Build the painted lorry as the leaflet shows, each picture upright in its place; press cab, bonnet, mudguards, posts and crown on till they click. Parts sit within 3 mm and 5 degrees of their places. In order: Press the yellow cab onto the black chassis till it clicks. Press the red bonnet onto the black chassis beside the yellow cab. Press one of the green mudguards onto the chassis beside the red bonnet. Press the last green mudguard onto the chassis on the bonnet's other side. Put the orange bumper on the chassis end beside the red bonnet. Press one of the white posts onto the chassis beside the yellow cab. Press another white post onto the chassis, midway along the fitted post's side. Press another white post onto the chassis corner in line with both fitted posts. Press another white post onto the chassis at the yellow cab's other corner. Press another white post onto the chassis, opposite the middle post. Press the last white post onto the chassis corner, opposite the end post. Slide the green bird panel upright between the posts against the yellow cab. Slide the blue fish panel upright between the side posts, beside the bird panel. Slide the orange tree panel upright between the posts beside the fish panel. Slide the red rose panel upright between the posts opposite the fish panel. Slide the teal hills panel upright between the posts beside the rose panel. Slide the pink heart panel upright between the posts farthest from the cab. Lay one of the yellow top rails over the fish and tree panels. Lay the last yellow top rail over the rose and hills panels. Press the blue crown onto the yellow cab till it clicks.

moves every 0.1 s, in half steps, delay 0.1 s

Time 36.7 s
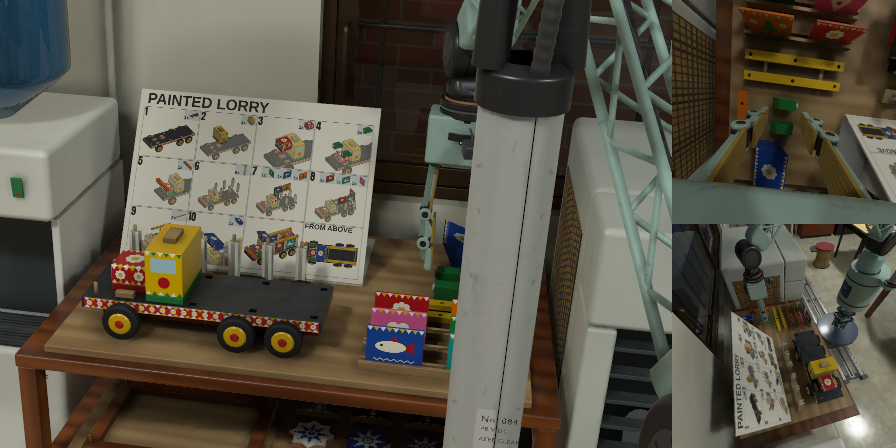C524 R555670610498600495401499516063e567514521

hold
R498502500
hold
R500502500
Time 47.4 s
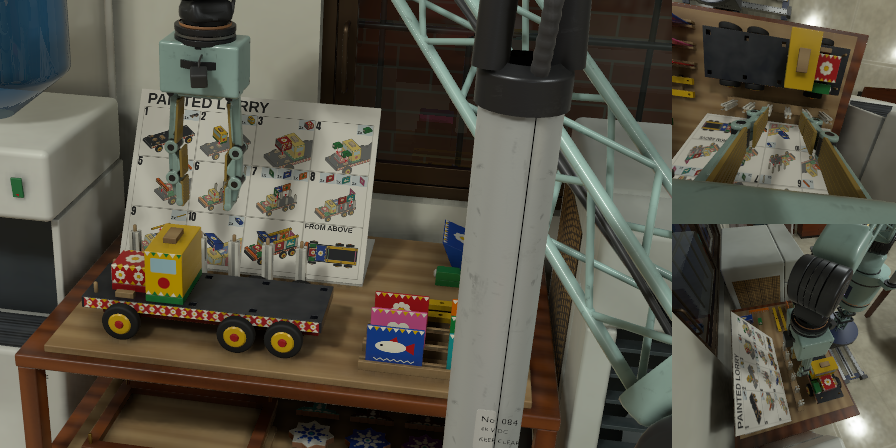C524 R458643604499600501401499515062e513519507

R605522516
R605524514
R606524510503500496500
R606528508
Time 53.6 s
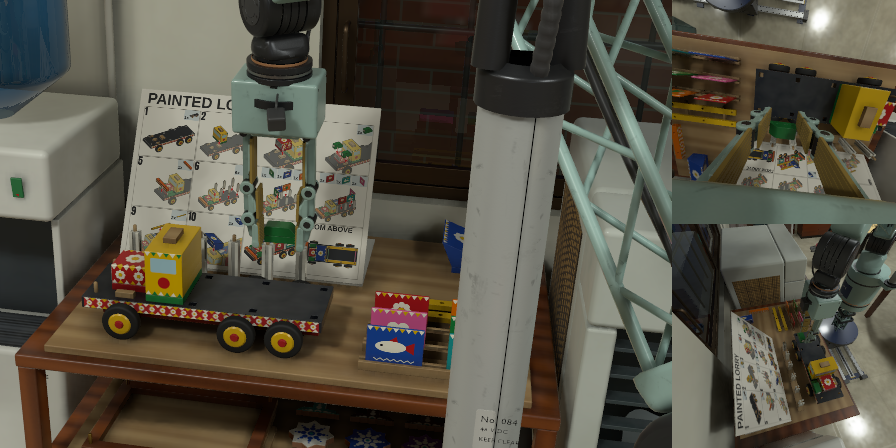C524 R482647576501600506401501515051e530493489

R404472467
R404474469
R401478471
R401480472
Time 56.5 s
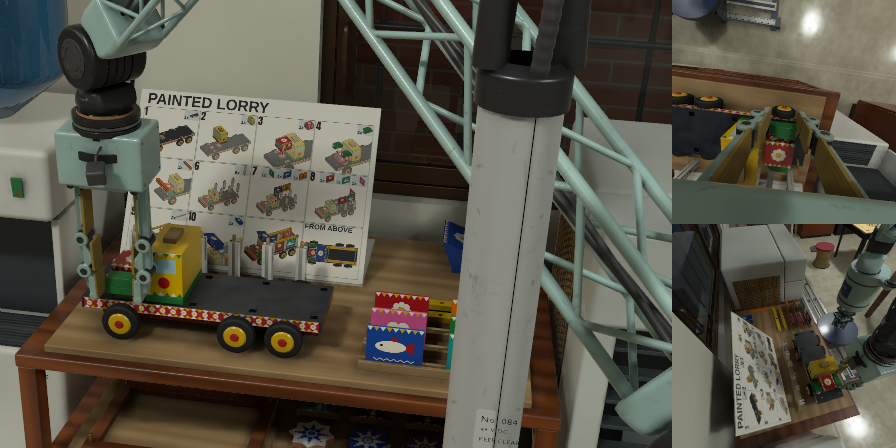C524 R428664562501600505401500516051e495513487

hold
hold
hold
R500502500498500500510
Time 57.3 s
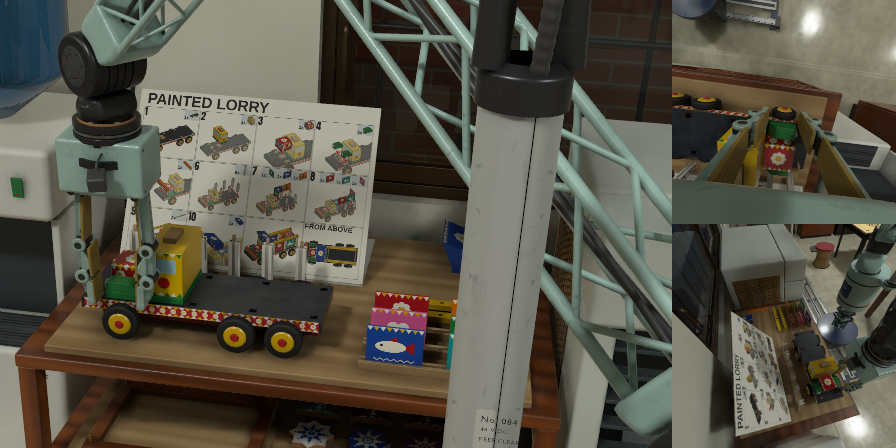C524 R428666562500600505401500516059e494514487

R500488500
R500474500
R494466501
R486466502
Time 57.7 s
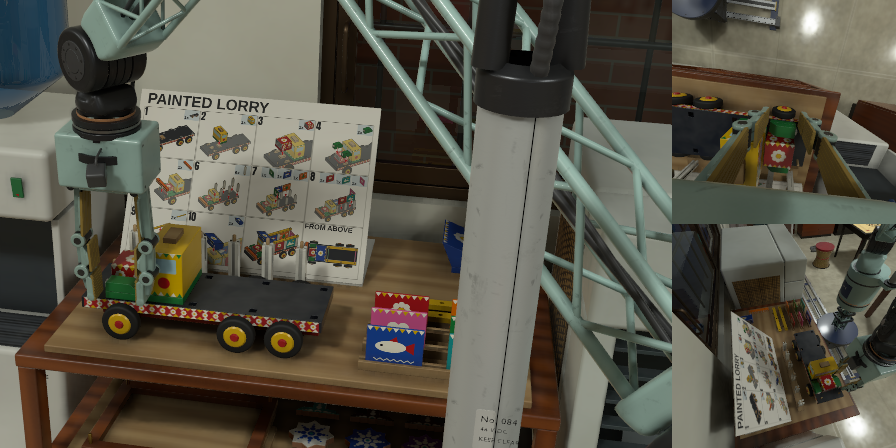C524 R428663562500600506401499516059e495512486

R467480505
R454494509498500500500
R462502520496500499500
R484504526492500501500
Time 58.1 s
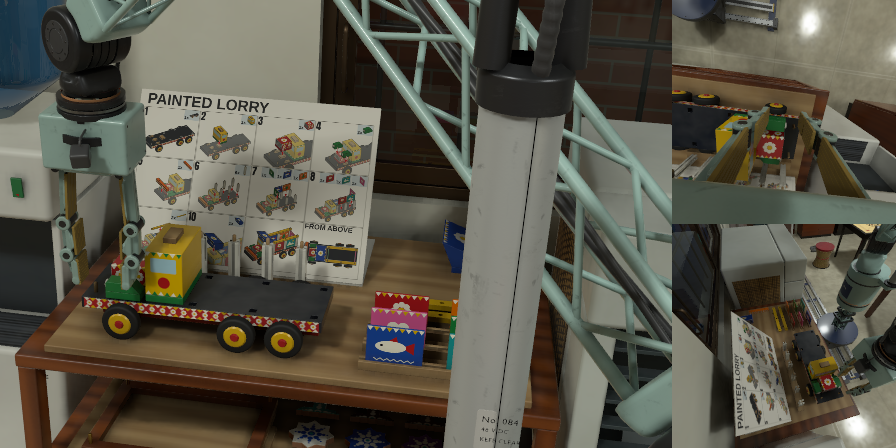C524 R422658563500600505401500516059e493514486

R497508522493500503500
R500516514495500503500
R501520504
R502524502
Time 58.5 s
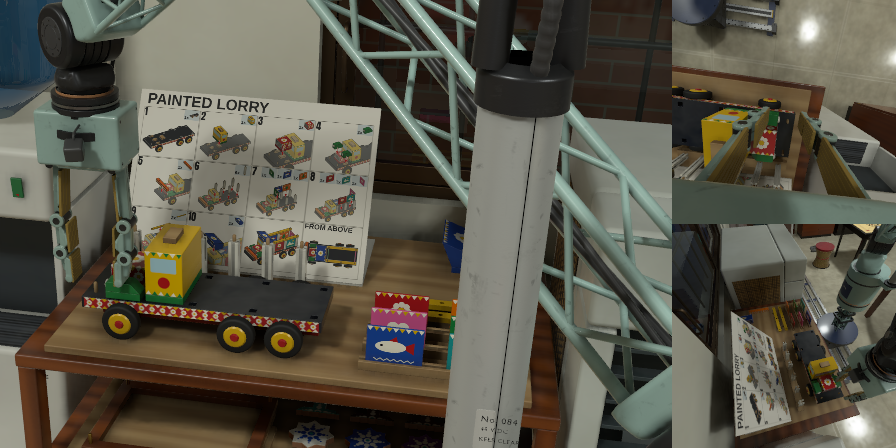C524 R419660567500600500401500516059e491520491

R500530500
R498532502
R496530501
hold
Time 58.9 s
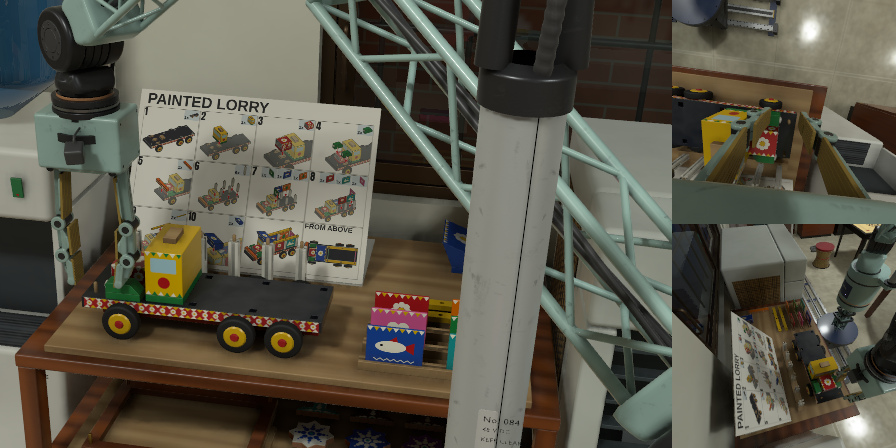C524 R420660567502600500401502516059e490522491

hold
hold
R493508503
R493490503
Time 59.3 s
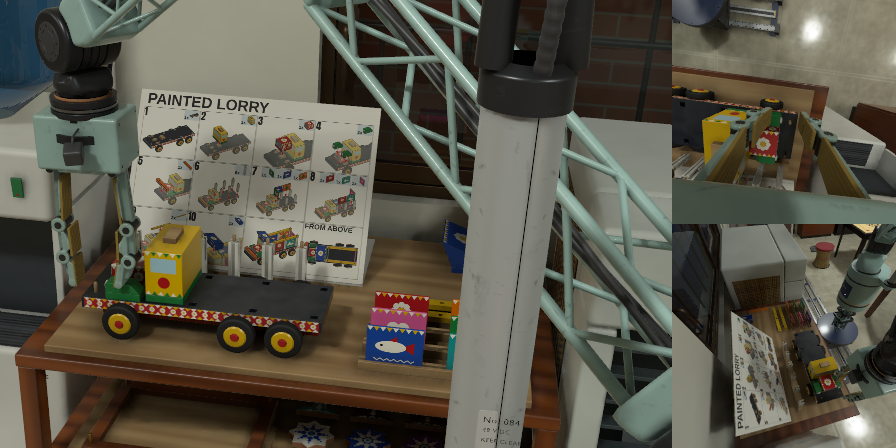C524 R420661567503600500401503516059e490522491

R496478501
R500466500
R504444501
R510424502500502502540
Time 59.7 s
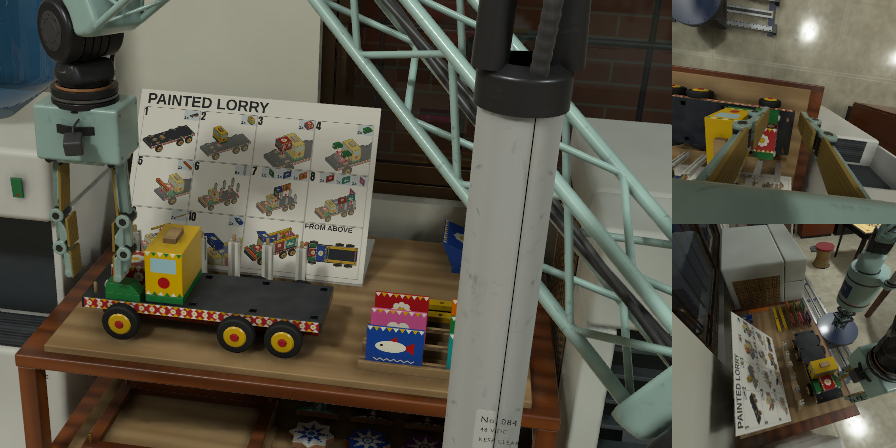C524 R419656567500600500401500516059e492519490

R527412506500508500540
R545416513498514500540
R570438519498520500540
R589464526498524500540
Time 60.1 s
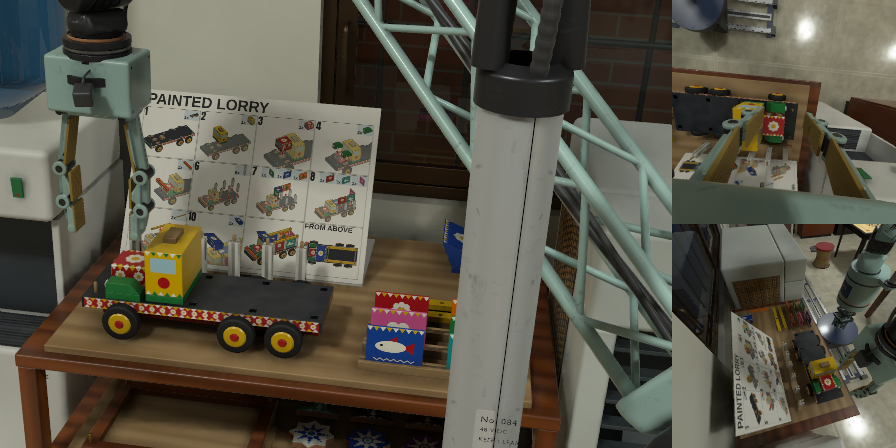C524 R427637569499600501403499523093e502507487

R599490528498528500540
R601506530498530498540
R601514530498528498540
R601518528498528498540
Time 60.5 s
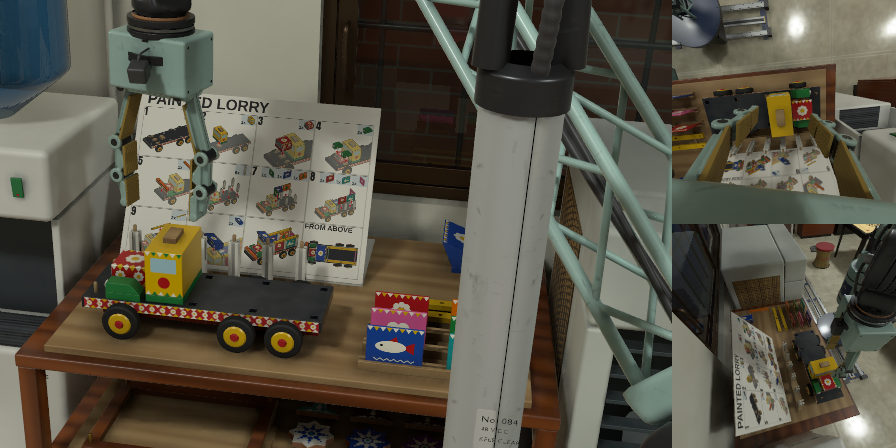C524 R448635576498600501410498543111e515501489

R601518528498528498500
R599518528501528496500
R599522528501528496500
R599524528500528498500
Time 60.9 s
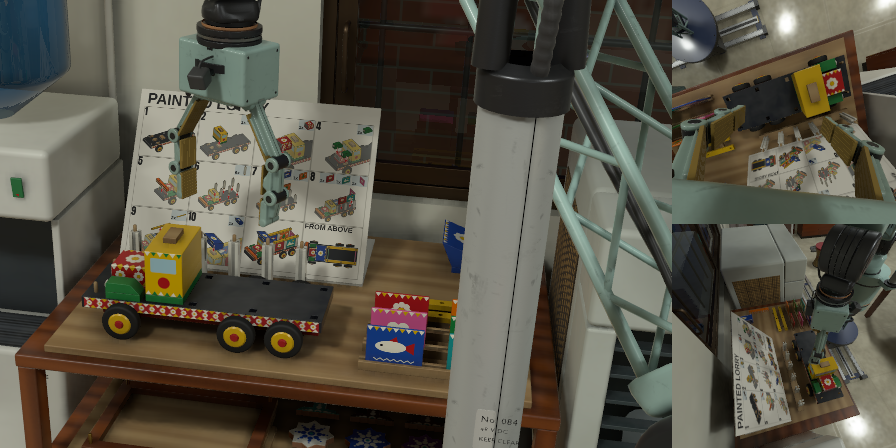C524 R470639582499600500421499562144e526498493

R601526530500528498500
R599526526500528498500
R597526527501526496500
R599526528501526496500
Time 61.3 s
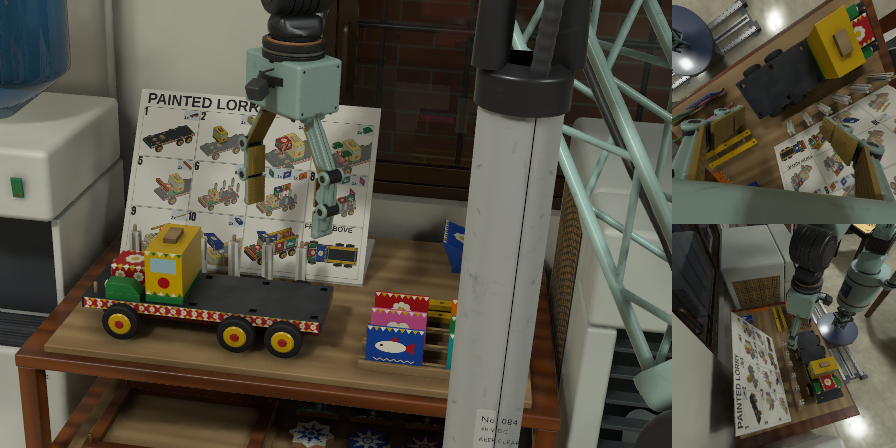C524 R490644587498600500435499576144e534497496

R599530528500528498500
R597530527500528498500
R597530527500528498500
R597530527500526498500
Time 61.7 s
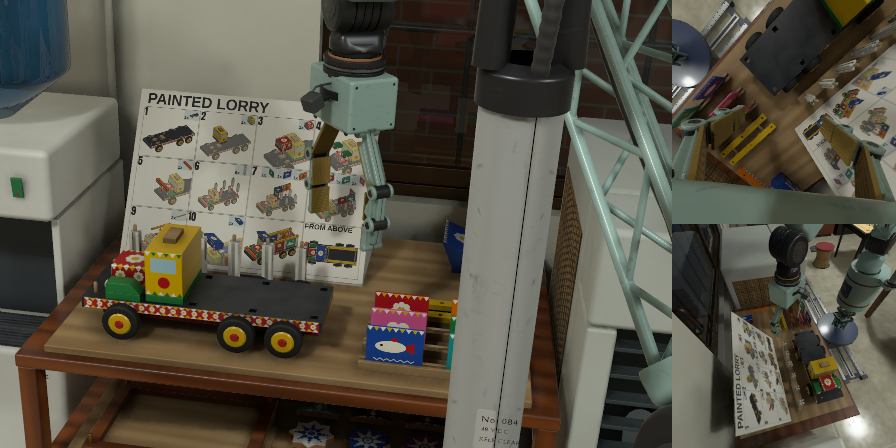C524 R511651593498600500452499588144e544498502

R599530528501526496500
R597528527501528496500
R597528527500528498500
R599530528502528498500
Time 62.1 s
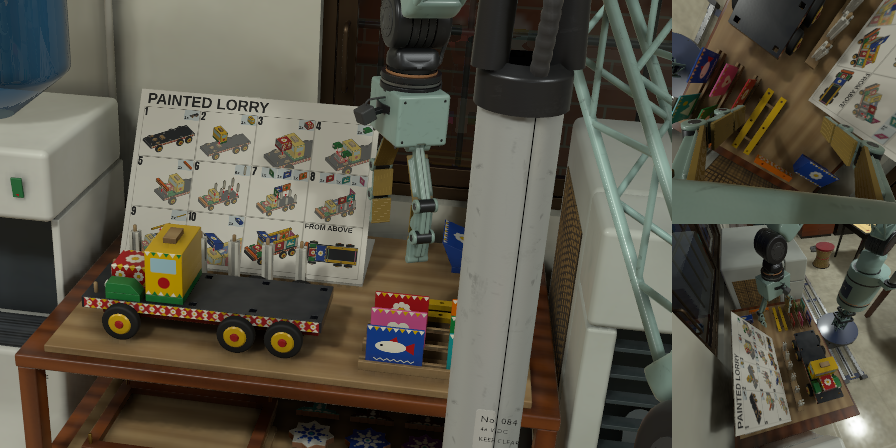C524 R533657599499600499472500596144e555501508

R597530527502528498500
R597528525501526496500
R597530527501526496500
R595530527502526498500
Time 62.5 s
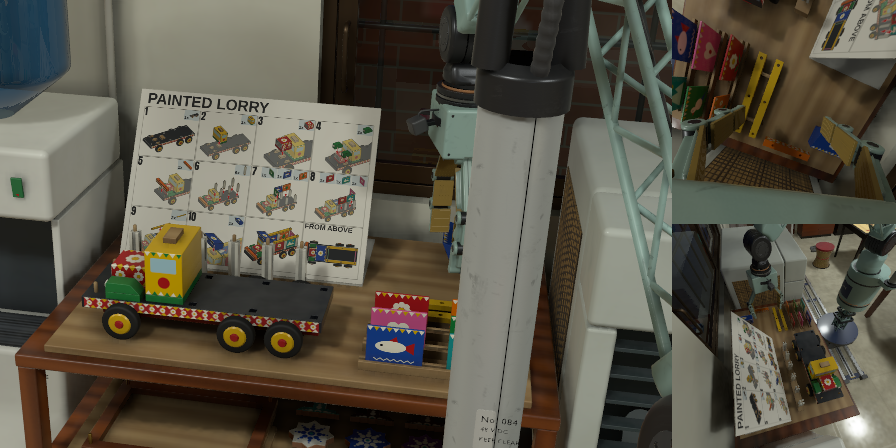C524 R554664605499600499493501600144e567505514

R591528526502526498500
R579526522503522496500
R554532515503516496500
R531534509502508498500
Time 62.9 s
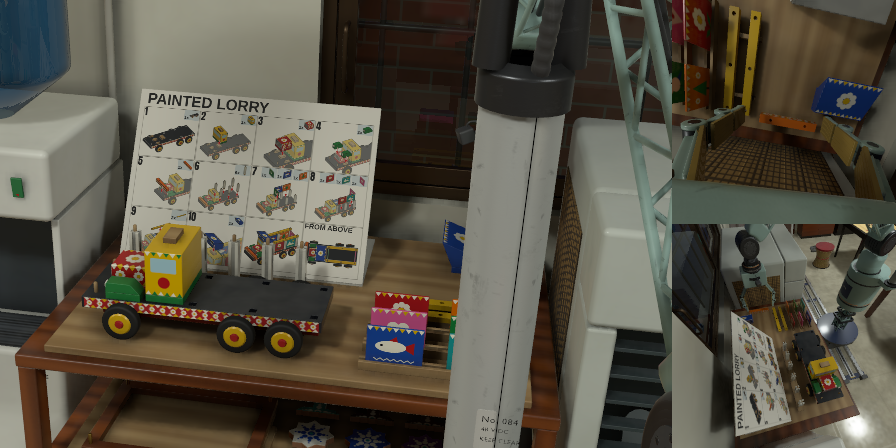C524 R574670610499600499512501599144e578511520

R512526504500504498500
R504516501
R498508500
hold
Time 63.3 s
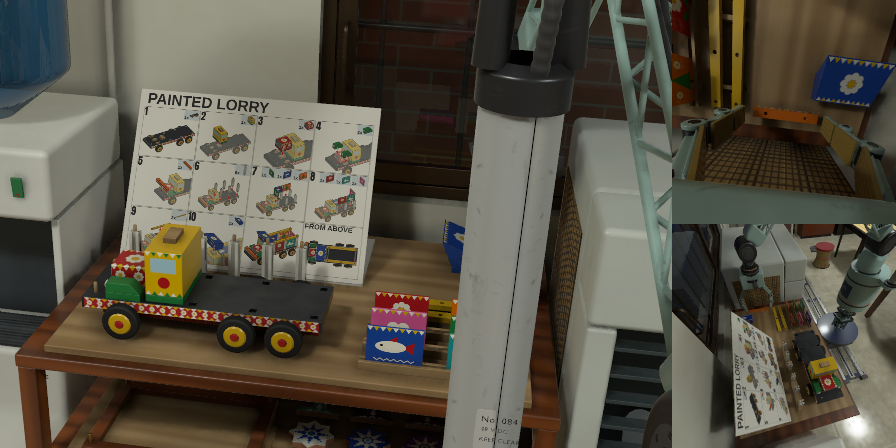C524 R578676612499600499517501599144e580514523

R500502500
hold
hold
hold
R500506502
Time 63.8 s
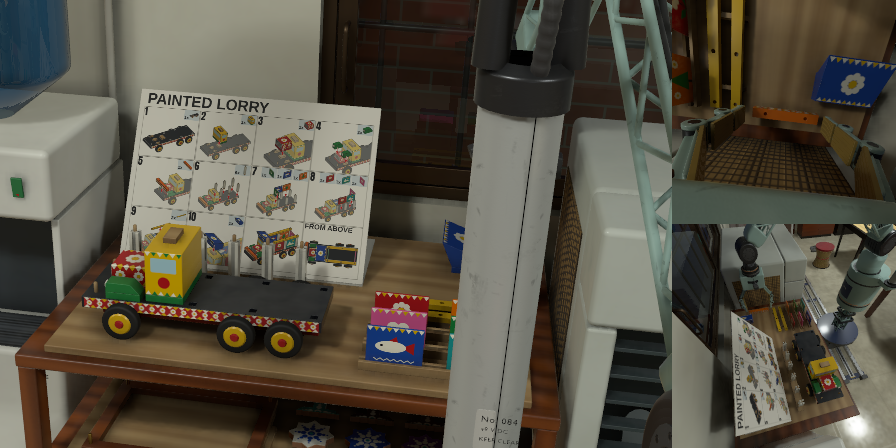C524 R578676612499600500516500599144e580515523

R499514504502498498500
R497522504
R498524502500500500500
R500522502
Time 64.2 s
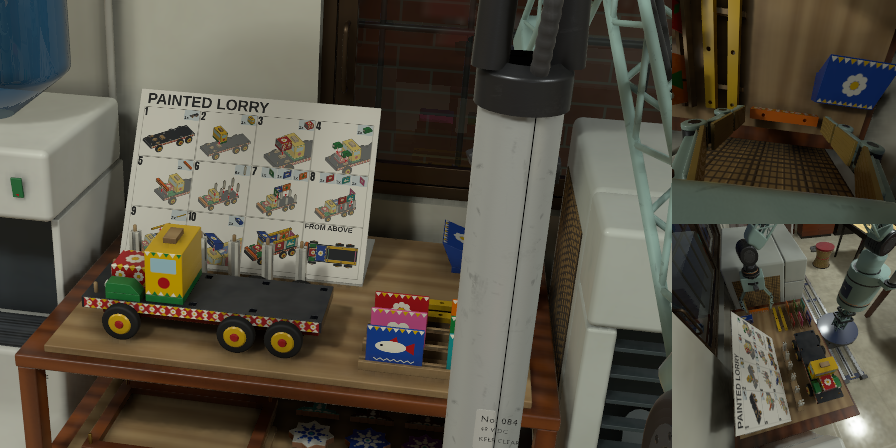C524 R578680612500600500515500599144e580517524

R500516500
hold
R500502500
hold
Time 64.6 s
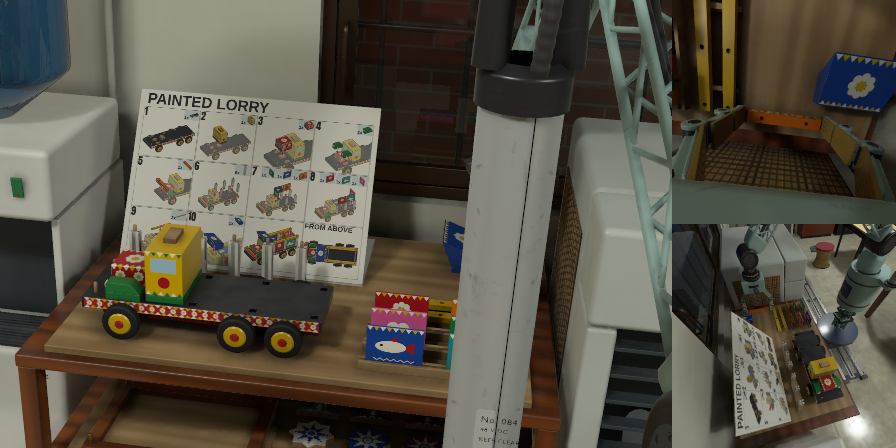C524 R578682612500600500516500599144e580518525

R500500500500500500479
hold
hold
hold
hold
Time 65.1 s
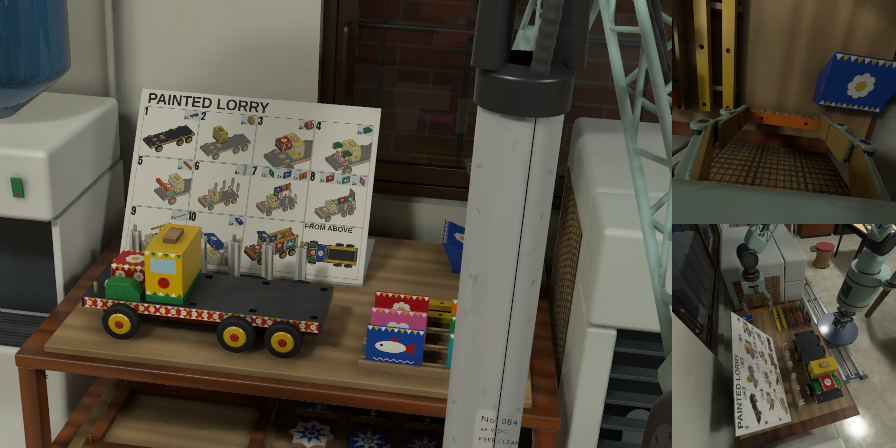C524 R578682612500600500516500599131e580518525

hold
R500498500
R500488500
R498472500
R484454496
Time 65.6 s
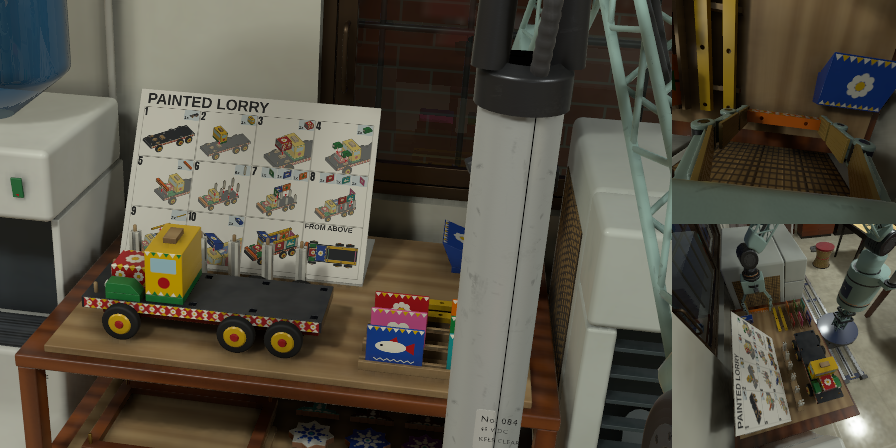C524 R578681612500600500516500599131e580517525

R465442492
R435448488
R409462484
R396468480
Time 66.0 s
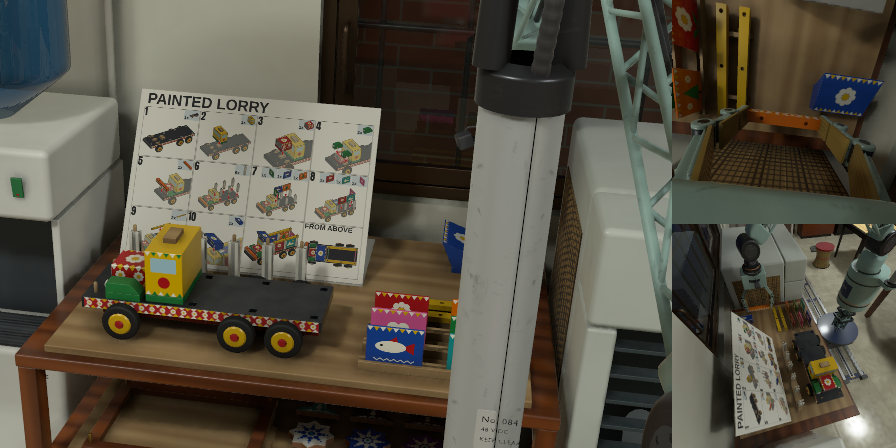C524 R570670611500600501516499599131e575511519

R394466479
R396466480
R398466482
R398466480
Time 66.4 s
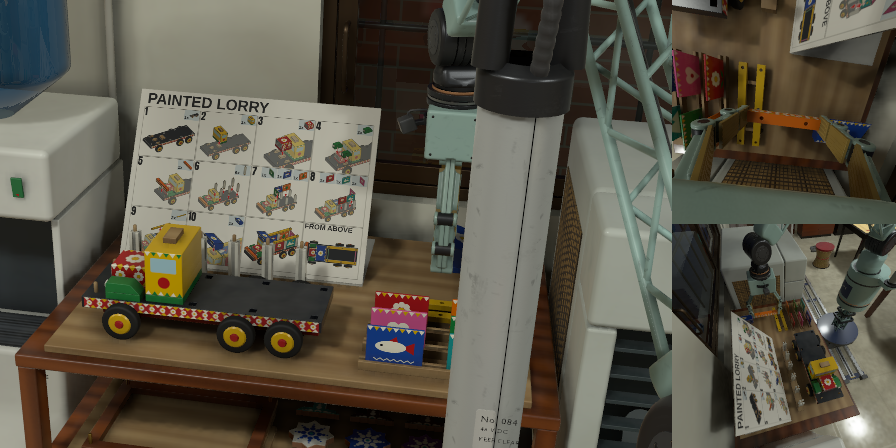C524 R547663606501600501516499599131e562506514

R396468480
R396468480
R398466480
R398466482
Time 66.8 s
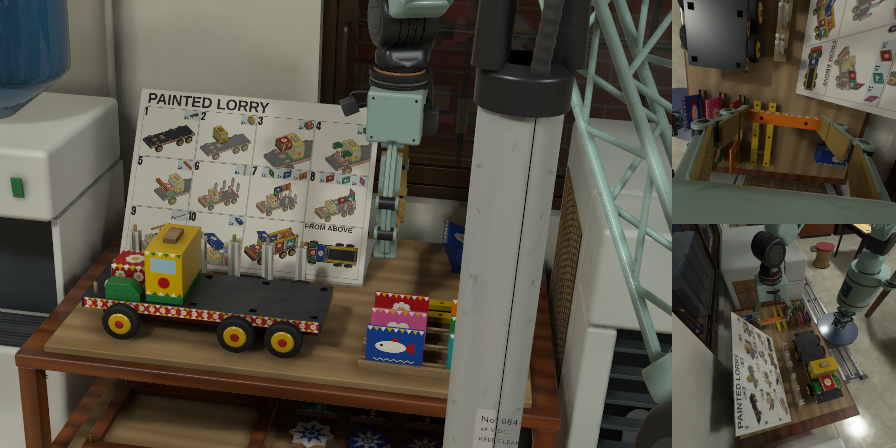C524 R525656602501600500516499599131e550503509

R398466482
R396470480
R396470480
R396472480
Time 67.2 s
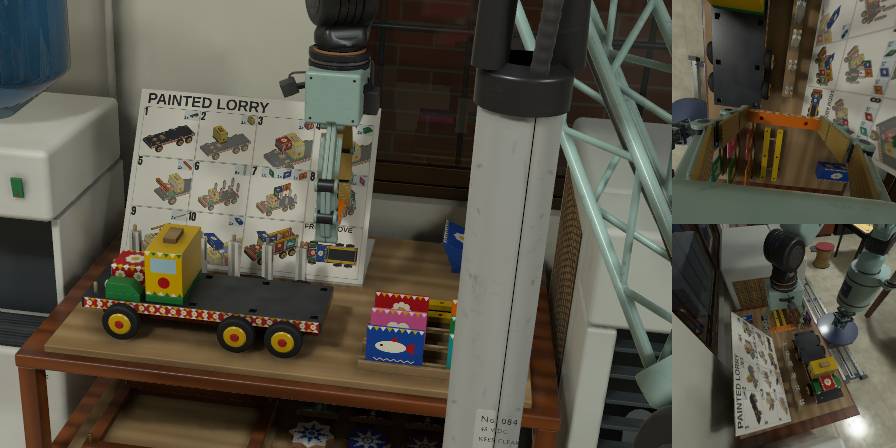C524 R499648597501600500516500599131e536502503

R396474480
R394478479
R394482479
R394486479
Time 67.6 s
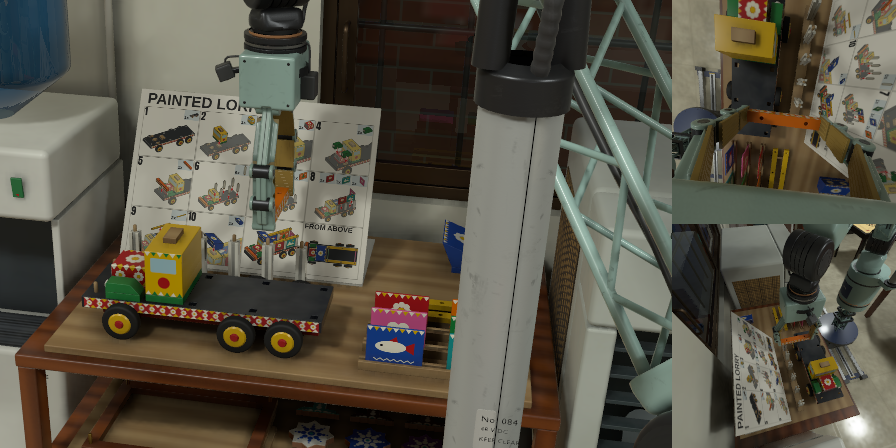C524 R479643593501600500516500599131e527504500

R392490481
R390496479
R392500479
R392502479
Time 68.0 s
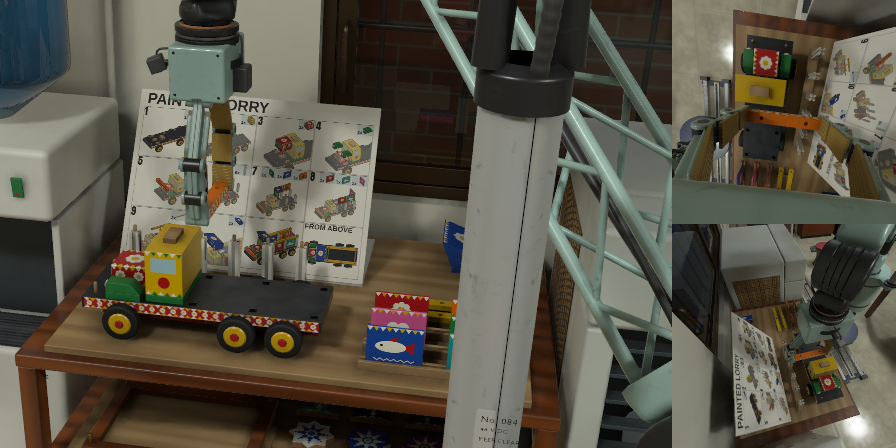C524 R455640589501600500516500599131e514509498

R392508479
R394518481
R400532482
R421554486
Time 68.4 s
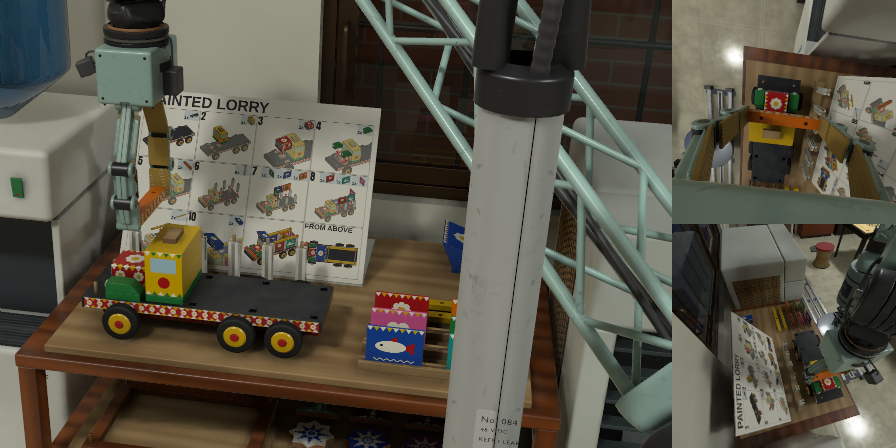C524 R432642584501600500516500599131e500518497

R445572489
R472572496
R492556499
R500534502
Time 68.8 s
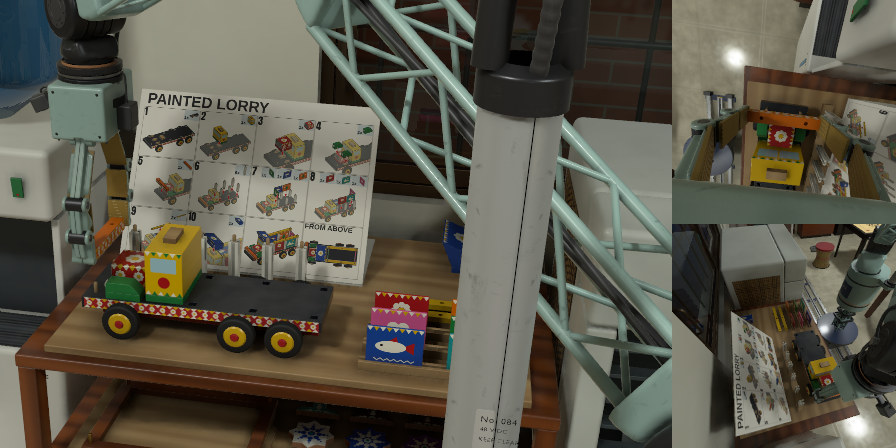C524 R418655581502600499516500599131e490530499

R502520500
R502508500
hold
hold
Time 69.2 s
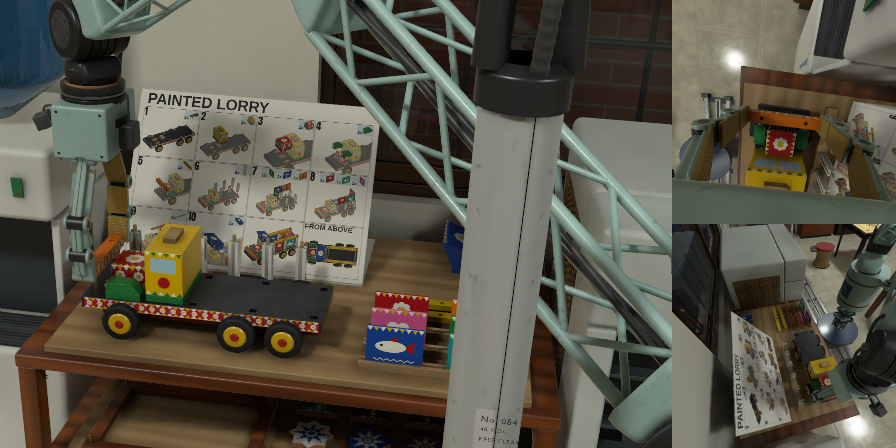C524 R418660582500600500516500599131e490531499

R500502500
hold
R500502500
hold
hold
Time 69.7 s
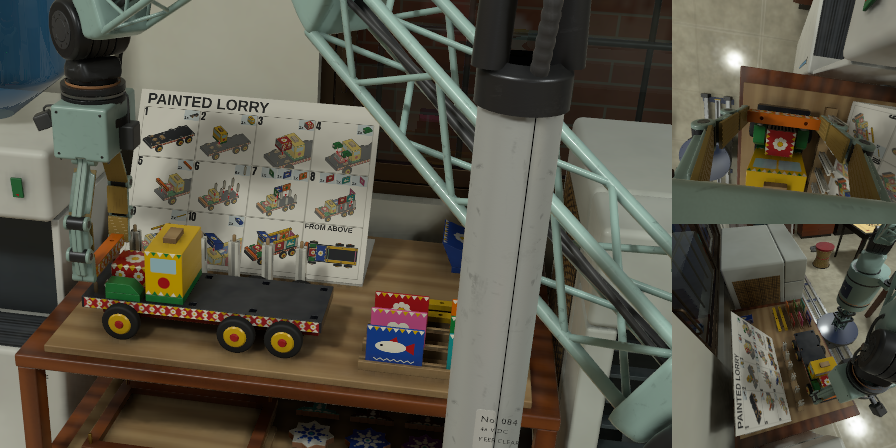C524 R418660582500600500516500599131e490531499

hold
R502504498
R505508497
R504510499
R502510500
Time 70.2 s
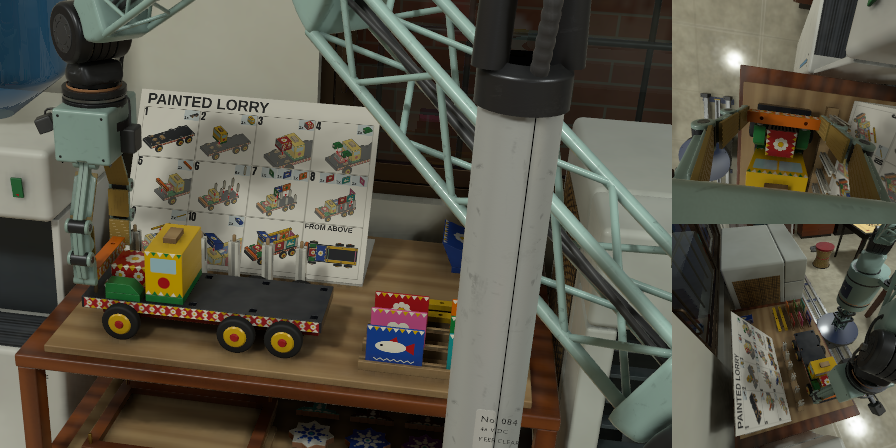C524 R419662581500600500516500599131e490531499

R500512500
R500514500
R500518500
R500520500
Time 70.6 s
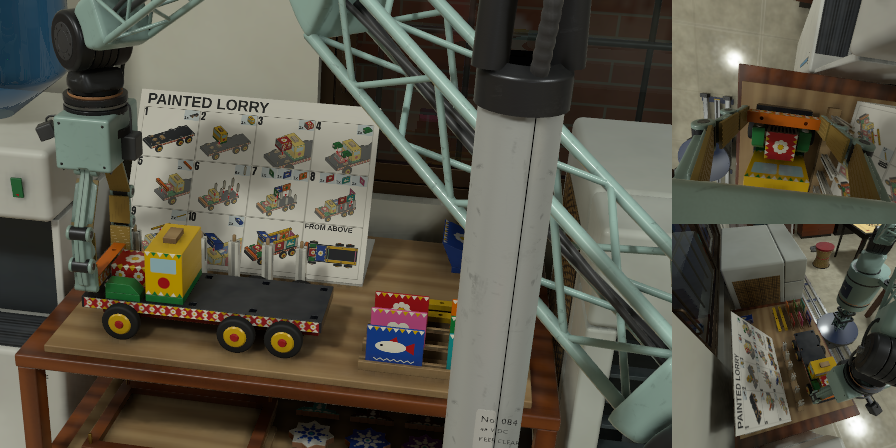C524 R419665581500600500516500599131e490532500

R500516500
R500510500502500500500
hold
hold
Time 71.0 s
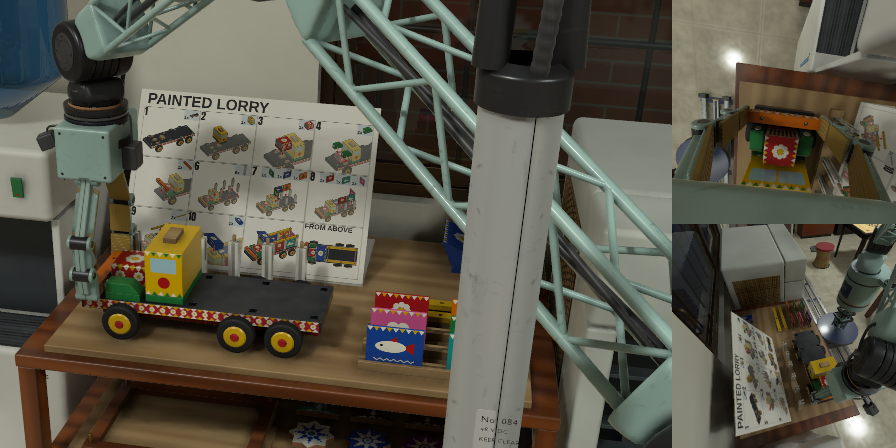C524 R419668581500600500516500599131e489533500

hold
R500502500500498500510
R500502500500498500508
hold
R500500500
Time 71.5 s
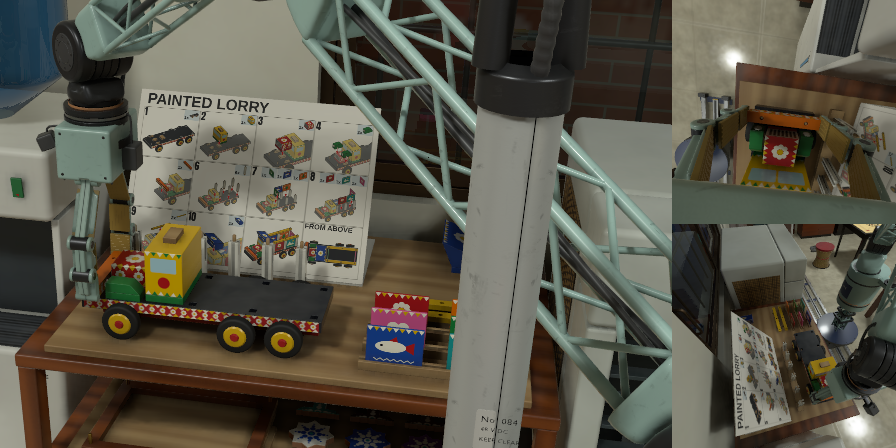C524 R419668581500600500515500599136e489533500

R500496500
R498486500
R498472500
R499450504
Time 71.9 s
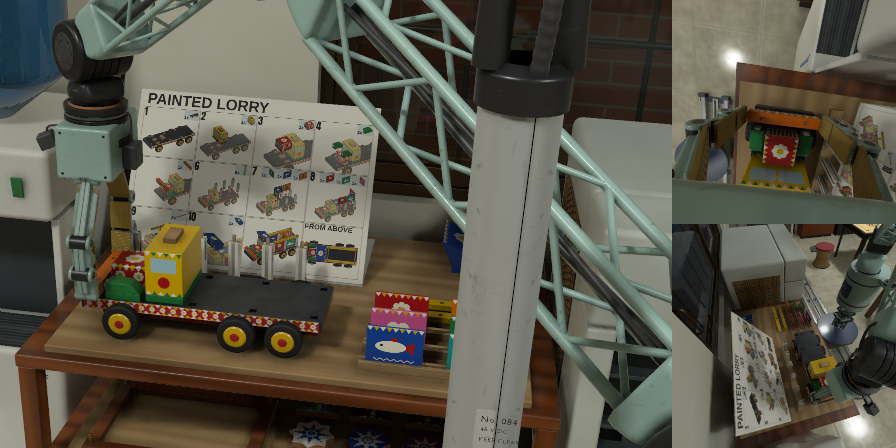C524 R419667581500600501515499599139e490532500

R502434510
R513438522
R523458536498500500460
R533474560498500500460
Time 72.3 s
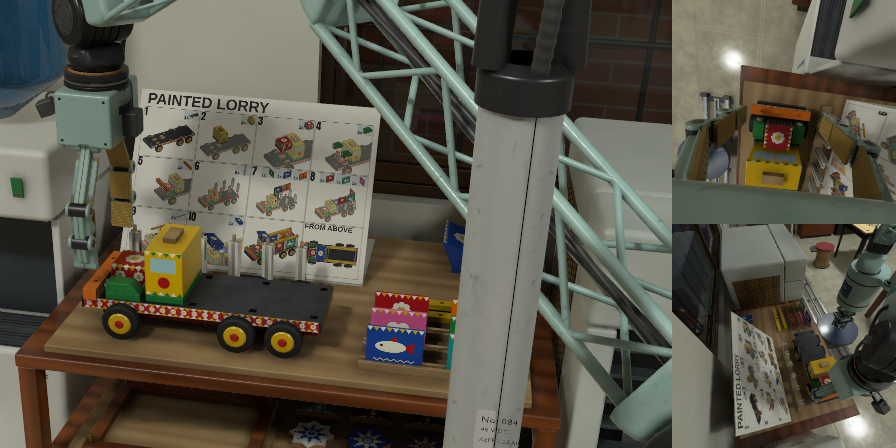C524 R420654584500600501515499599139e492528499

R536486579498500500460
R527500589500502500460
R512512589500502500460
R501516571502500498460
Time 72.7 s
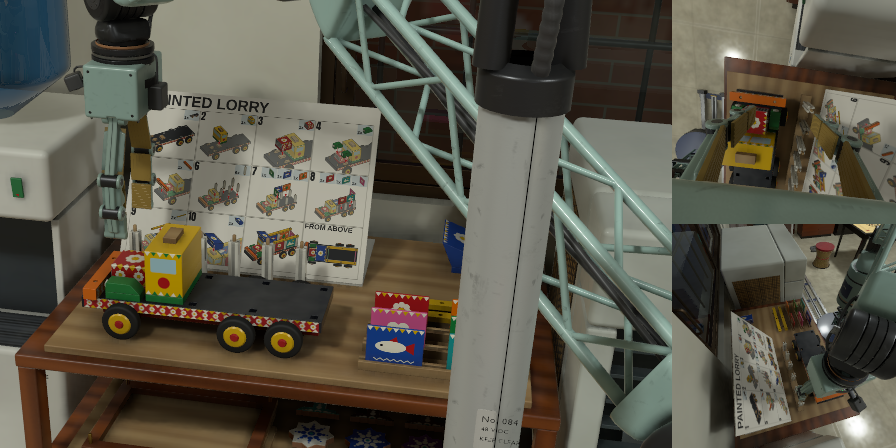C524 R427650599500600500515500599102e496536508

R498518552502500498460
R495514532502500500460
R497510520502500500460
R499504508504500501470
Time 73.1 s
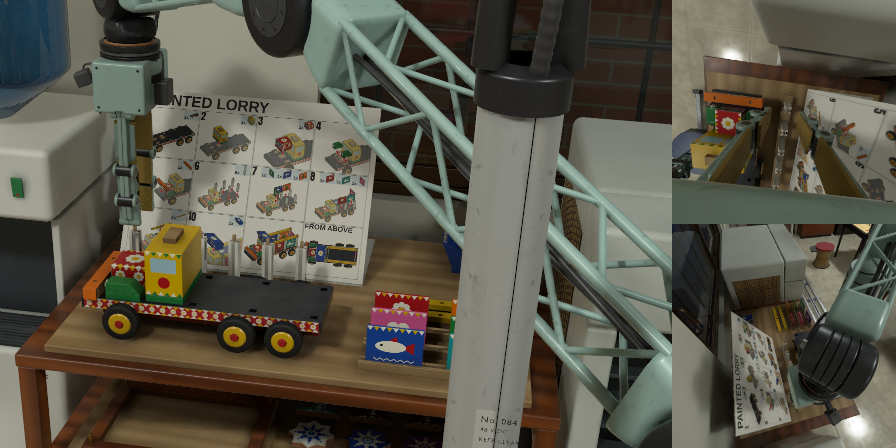C524 R426653611500600499515501599044e494552516

R499502504
hold
R500504500500500500500
R500502500
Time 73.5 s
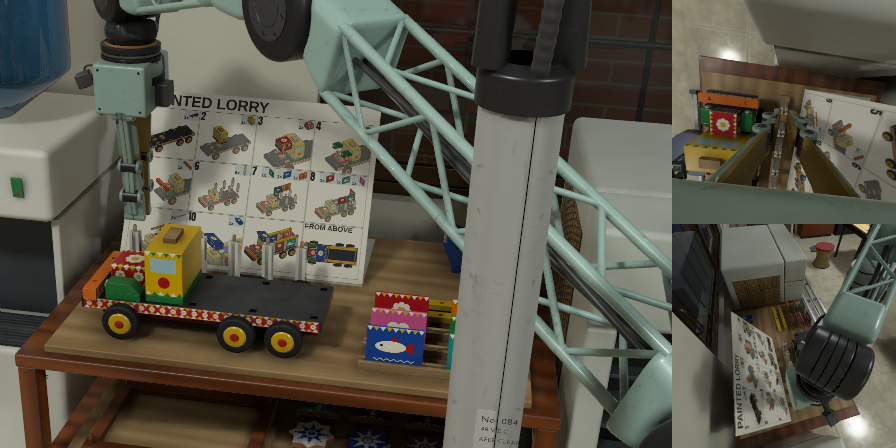C524 R426653612500600501515499599014e494552516

hold
hold
hold
R500506500
R500514500
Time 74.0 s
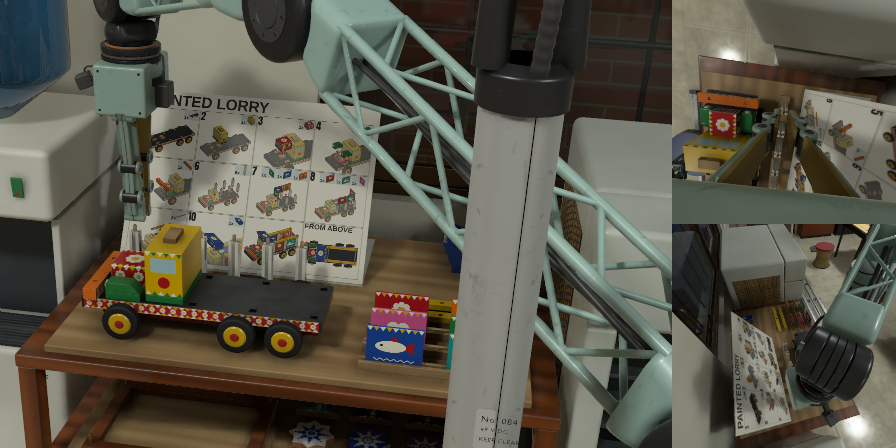C524 R426654612500600500515500599014e494553517

R500524500
R500528500
R500524500
R498514500
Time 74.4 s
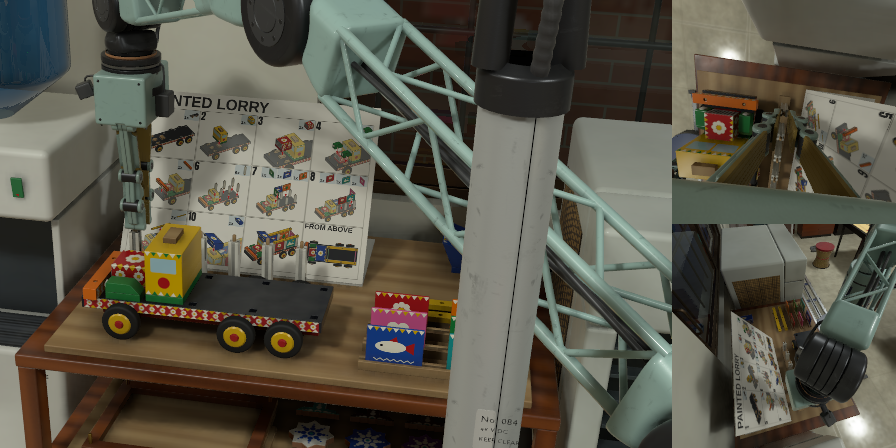C524 R426658612500600500515500599014e494554517

R498504500
R500502500500500500486
hold
hold
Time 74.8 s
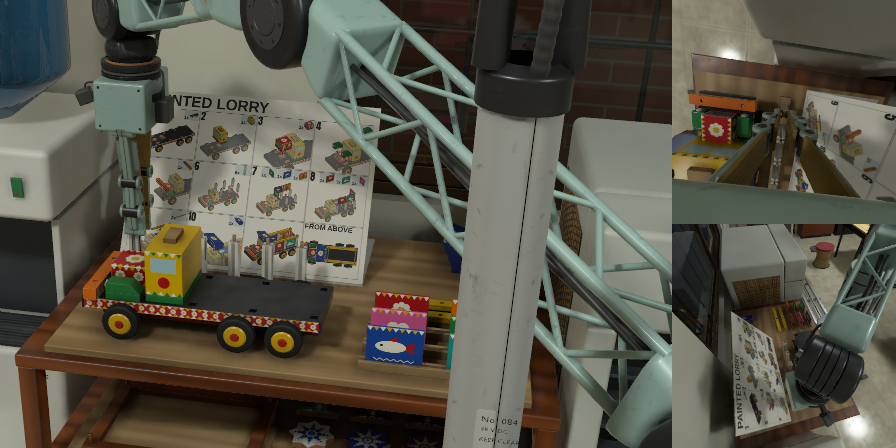C524 R426660612500600500515500599014e494555517

hold
hold
hold
R500500500
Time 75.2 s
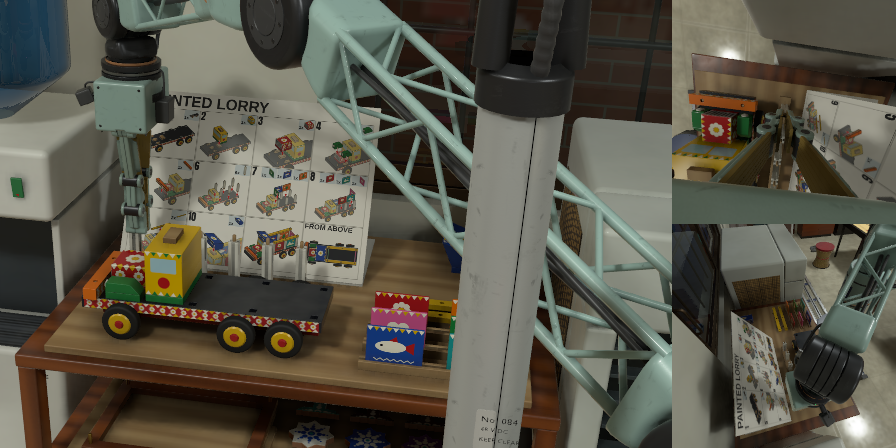C524 R426660612500600500515500599004e494555517

R500490500
R500476500
R500448498
R501428494
R507412479
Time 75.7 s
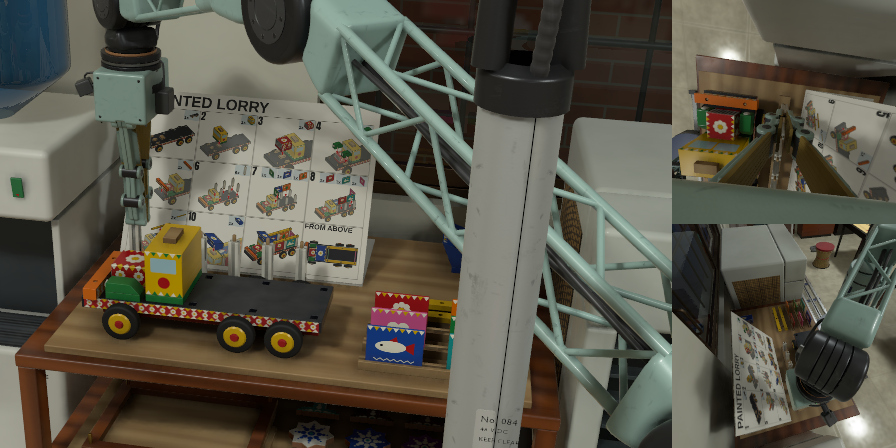C524 R426652612500600501515500599004e495550516

R514412462
R521418443
R525426431
R532434426
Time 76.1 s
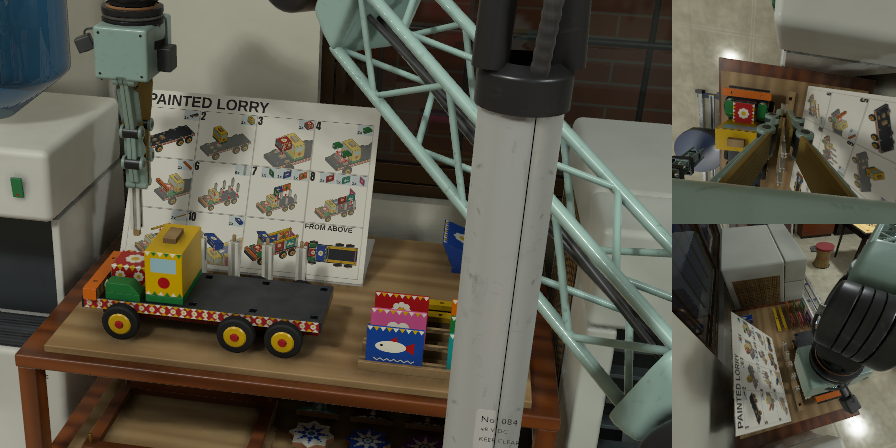C524 R429636604499600501516499599004e498534509

R538438423
R544446424
R548454423
R556466424
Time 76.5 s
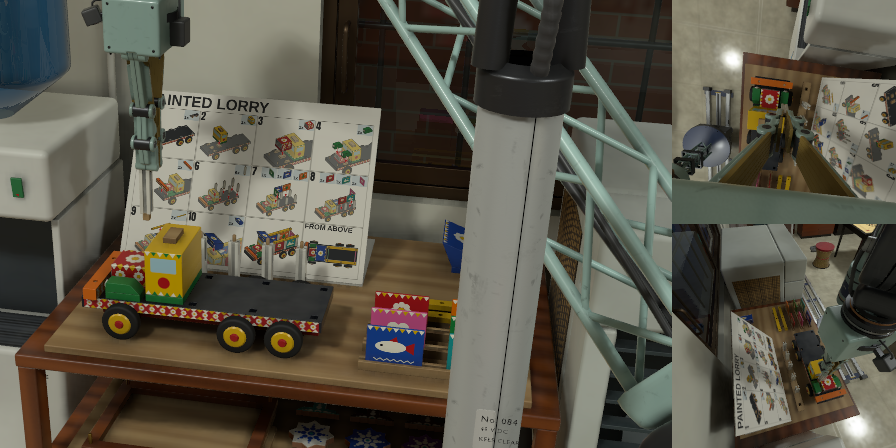C524 R437623587499600502515498599004e507510494

R562476425
R565492431
R562510441
R549542457
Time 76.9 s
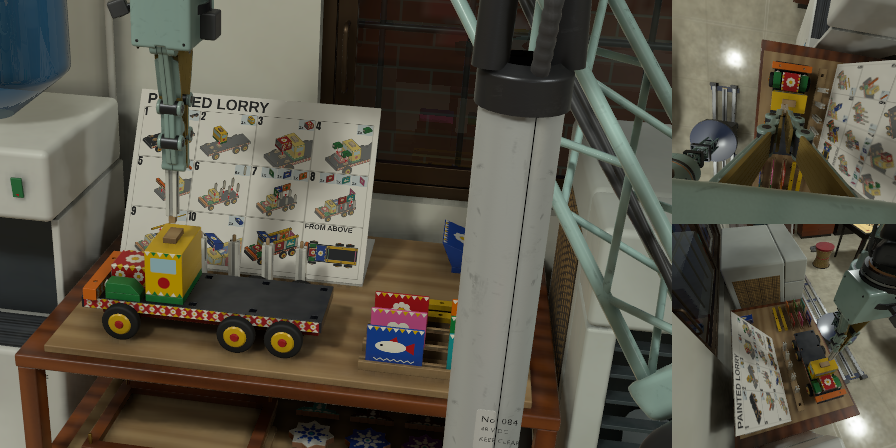C524 R450618571499600502515498599004e517493480

R533570473
R516584486
R505582495
R500566500
